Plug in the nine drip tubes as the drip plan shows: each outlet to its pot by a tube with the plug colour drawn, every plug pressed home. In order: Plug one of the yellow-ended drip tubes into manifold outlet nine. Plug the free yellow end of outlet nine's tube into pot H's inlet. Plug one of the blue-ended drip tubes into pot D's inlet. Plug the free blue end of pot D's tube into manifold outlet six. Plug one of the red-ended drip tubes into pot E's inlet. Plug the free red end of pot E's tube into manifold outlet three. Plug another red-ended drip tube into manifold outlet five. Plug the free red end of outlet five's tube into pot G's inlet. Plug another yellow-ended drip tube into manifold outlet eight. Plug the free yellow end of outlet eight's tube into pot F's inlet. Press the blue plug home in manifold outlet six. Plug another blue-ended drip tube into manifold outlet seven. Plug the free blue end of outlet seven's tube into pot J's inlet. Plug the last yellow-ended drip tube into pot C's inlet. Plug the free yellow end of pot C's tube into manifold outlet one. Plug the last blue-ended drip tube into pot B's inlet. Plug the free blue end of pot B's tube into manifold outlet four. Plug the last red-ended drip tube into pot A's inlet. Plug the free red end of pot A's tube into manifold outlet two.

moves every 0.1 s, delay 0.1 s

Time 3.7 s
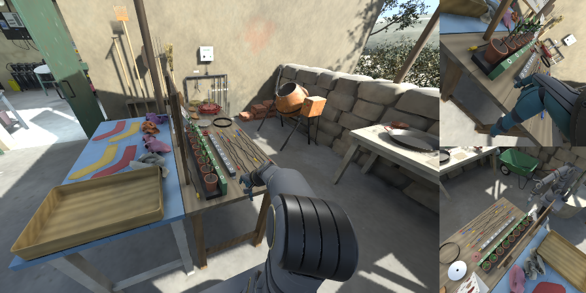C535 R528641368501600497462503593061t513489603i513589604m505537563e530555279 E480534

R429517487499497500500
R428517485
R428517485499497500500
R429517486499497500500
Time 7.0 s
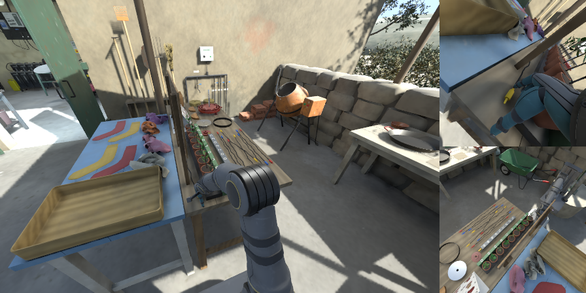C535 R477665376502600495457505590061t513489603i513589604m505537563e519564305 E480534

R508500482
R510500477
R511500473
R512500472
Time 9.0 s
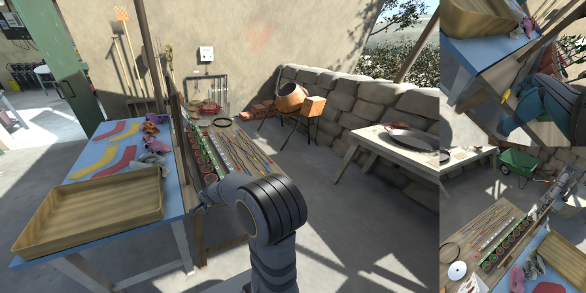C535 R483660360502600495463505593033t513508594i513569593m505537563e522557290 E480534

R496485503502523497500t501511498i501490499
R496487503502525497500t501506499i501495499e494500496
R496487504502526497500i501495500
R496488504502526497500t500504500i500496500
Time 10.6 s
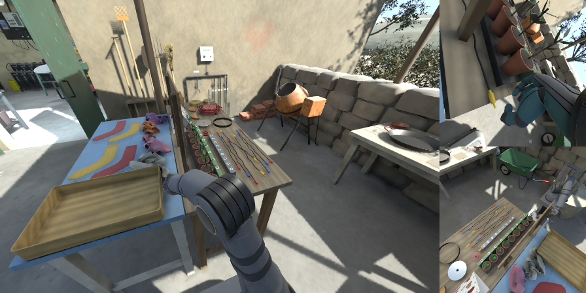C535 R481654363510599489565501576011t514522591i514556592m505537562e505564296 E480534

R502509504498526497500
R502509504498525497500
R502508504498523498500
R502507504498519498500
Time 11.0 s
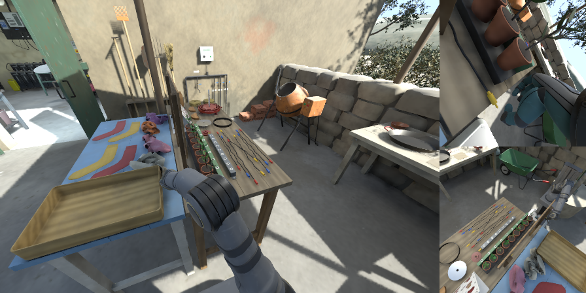C535 R481657364510598484584500555011t514522591i514556592m505537562e499570301 E480534

R502505503498514499500
R501503502499509499500
hold
hold
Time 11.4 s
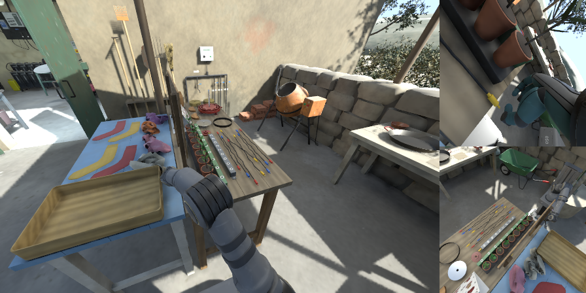C535 R481659365509598481591500541011t514522591i514556592m505537562e496574305 E480534

R501500500
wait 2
R499507504
R498515508
R497523510500499501500
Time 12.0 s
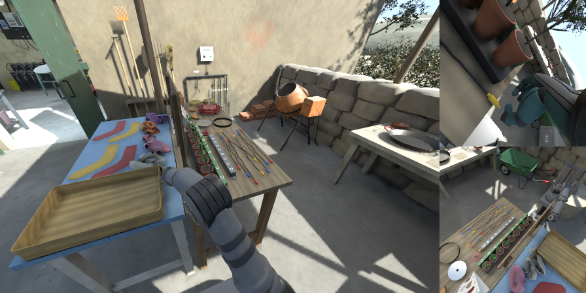C535 R481659365509598481592500540011t514522591i514556592m505537562e496575306 E480534

R497526510
R499524506
R500521502
R501517499
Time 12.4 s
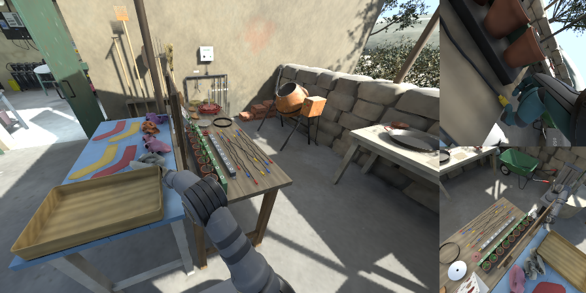C535 R480666368508598481591500541011t514522591i514556592m505537562e494580309 E480534

R501513498
R501509499
hold
hold
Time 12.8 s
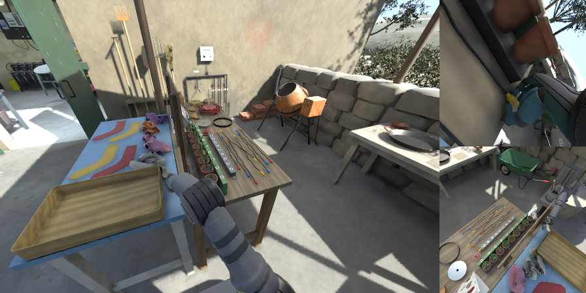C535 R480671367508598481591500541011t514522591i514556592m505537562e492582310 E480534

hold
Rt501505500i501496501
hold
Ri500496501
R500502500i500495501
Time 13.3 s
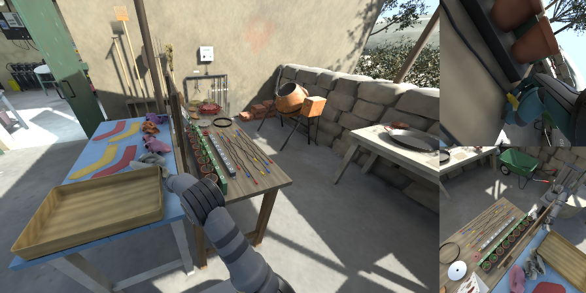C535 R480671368508598481591500541007t515525591i515554591m505537562e492582310 E480534

Rt500501500
Rt500501500i501495501
Rt500500499i500498499
Rt501506496i502493496m500500498
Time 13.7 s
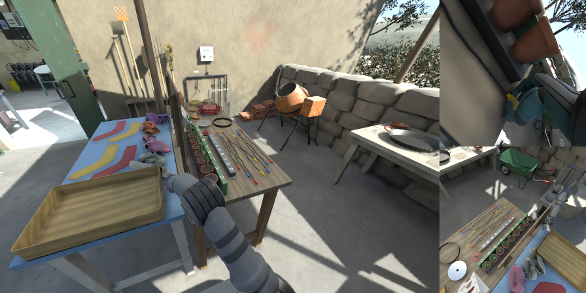C535 R480671368508598481591500541004t515527591i515550592m505537562e492582310 E480534

Rt501513492i502488492m500500497
R500501500t502514492i503487492
R500498500499500500500t502515492i501487493m500500497
R500493500t503514494m500500497
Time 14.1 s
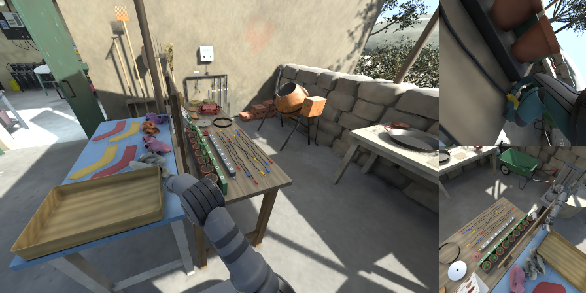C535 R481672367508598481591500541001t514529589i519548589m505537560e492582310 E480534

R501483497498499499500t502512495i501488495
R501471493497499498500t502508497i501492497m500500497
R501460490495497497500t501505498i500494498
R500452487494495496500i499494497m500500498
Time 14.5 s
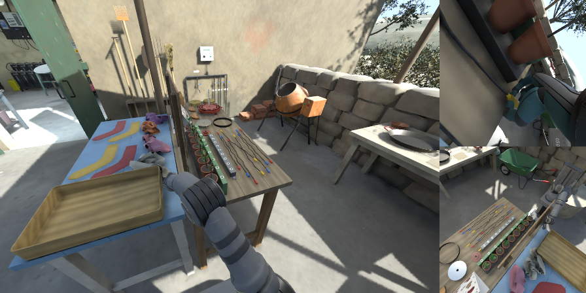C535 R481668366509598480591500542001t515529589i517548591m505537557e493580309 E480534

R499446484493491496500m500500498
R498442481493487495500t501507497i501493496m500500498
R497440479492484494500t502509496i502492495m500501498
R497439479493482493500t502510495i502490494
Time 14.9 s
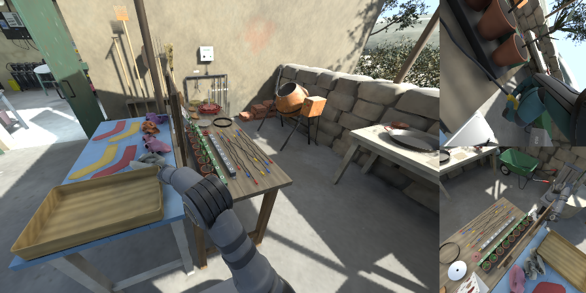C535 R480652362515596475587499549002t515528590i515548591m505537554e497573304 E480534

R497436480494480492500t502512494i503489493
R497433483496478492500t501513493i502488492
R498429486498475491500t501515492i503487491
R498425489501472491500
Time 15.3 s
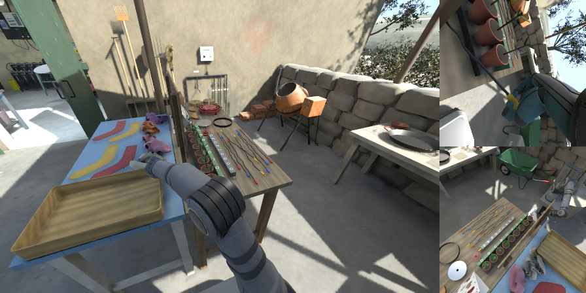C535 R480632355527592473575497566002t516529589i515548591m505538553e502566296 E480534

R499422491503470491500t502515492i503485491
R500420492505468491500
R500420492507468492500
R500420492509468493500
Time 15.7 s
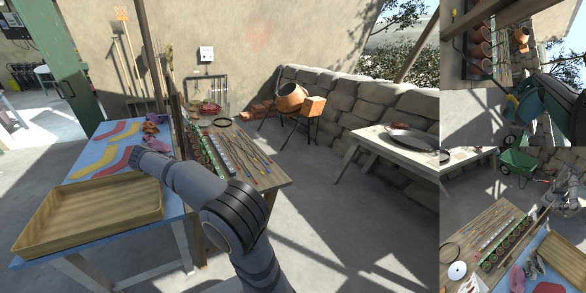C535 R479608353542590486551489586001t515529589i515548591m505538553e510559287 E480534

R501421492511468495500
R502423491514468497500t502514493i503487492
R503424490516468499500t501509496i502491495m500500499
R504425489517468501500t501506498i501493497
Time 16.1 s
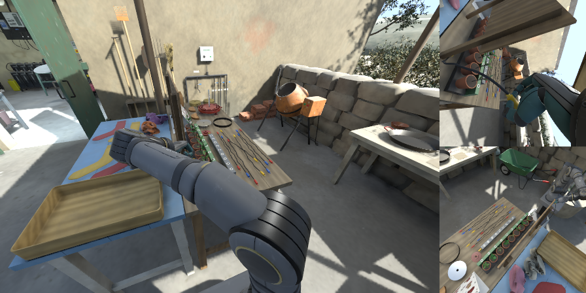C535 R479584351548587512517477596001t515529589i515548591m505538553e521555278 E480534

R504426489517468503500
R505428490517469504500
R505437491515473505500
R504450493512479504500
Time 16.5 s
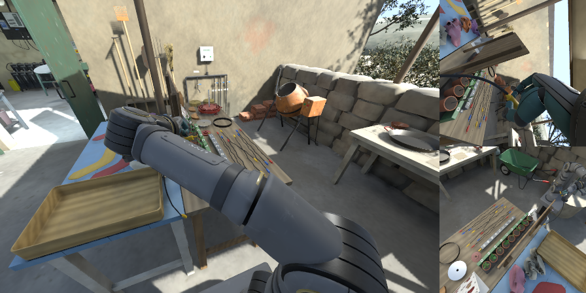C535 R480561348536583542486460591002t515528590i515548592m505538552e535555269 E480534

R503467496508486503500t501508497
R502482499504492502500m500500501
hold
hold
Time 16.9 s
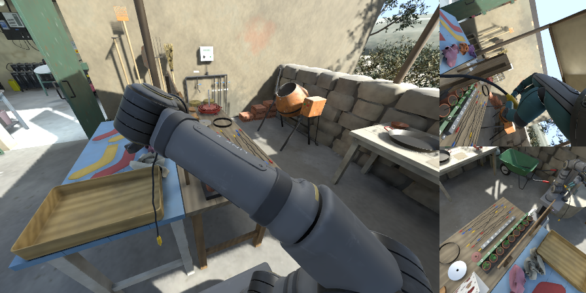C535 R480548347524579557471450582002t515528590i515548592m505538552e542556266 E480534

hold
hold
R500500501
hold
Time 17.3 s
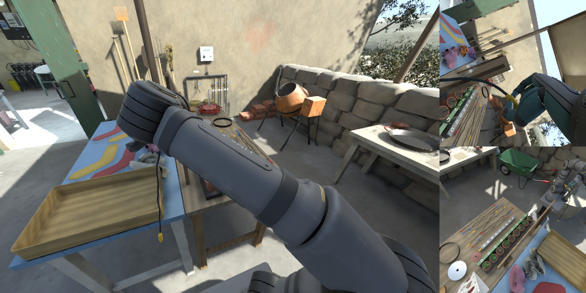C535 R480547347523579557470450581002t515528591i515548592m505538553e543556266 E480534

hold
R500501502
hold
hold
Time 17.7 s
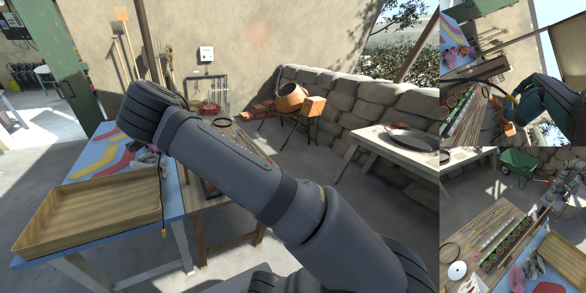C535 R480547347523579557470450581002t515528591i515548592m505538553e543556266 E480534

hold
hold
hold
hold
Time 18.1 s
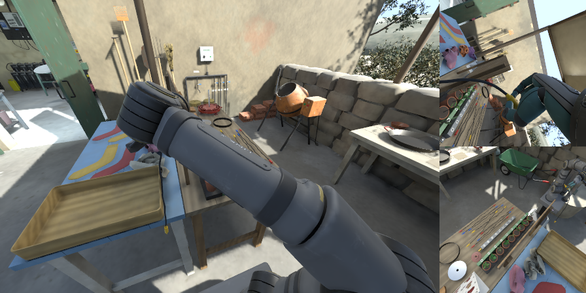C535 R480547347523579557470450581002t515528591i515548592m505538553e542556266 E480534

hold
hold
hold
hold
